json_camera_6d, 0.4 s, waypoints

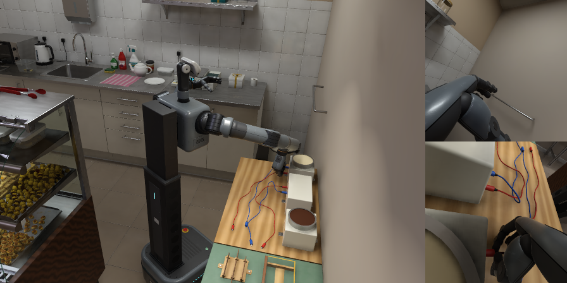R 442 202 2140, 28 66 70, -65 67 -37, 0, tips 16 38 107, 24 53 110, 6 45 64, -14 43 57. L 18 -390 2326, 85 45 -28, -53 72 -44, 96, tips 17 13 122, 29 -106 123, 6 -107 125, -18 -107 121. Base. Camera 1254, 3 -87 -49
{"right": {"position": [0.442, 0.202, 2.140], "rotation": [0.706, 0.349, -0.617, -0.650, 0.666, -0.367], "gripper": 0.000, "thumb": [0.016, 0.038, 0.107], "index": [0.024, 0.053, 0.110], "middle": [0.006, 0.045, 0.064], "ring": [-0.014, 0.043, 0.057]}, "left": {"position": [0.018, -0.390, 2.326], "rotation": [-0.005, -0.525, -0.851, -0.530, 0.723, -0.443], "gripper": 0.096, "thumb": [0.017, 0.013, 0.122], "index": [0.029, -0.106, 0.123], "middle": [0.006, -0.107, 0.125], "ring": [-0.018, -0.107, 0.121]}, "base": [0.000, 0.000, 0.000]}

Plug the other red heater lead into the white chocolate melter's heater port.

{"right": {"position": [0.455, 0.204, 2.138], "rotation": [0.698, 0.245, -0.672, -0.590, 0.730, -0.346], "gripper": 0.000, "thumb": [0.018, 0.042, 0.105], "index": [0.023, 0.045, 0.105], "middle": [0.006, 0.045, 0.063], "ring": [-0.013, 0.043, 0.057]}, "left": {"position": [0.019, -0.390, 2.326], "rotation": [-0.004, -0.525, -0.851, -0.531, 0.722, -0.443], "gripper": 0.096, "thumb": [0.017, 0.013, 0.122], "index": [0.029, -0.106, 0.124], "middle": [0.006, -0.107, 0.125], "ring": [-0.018, -0.107, 0.121]}, "base": [0.000, 0.000, 0.000]}
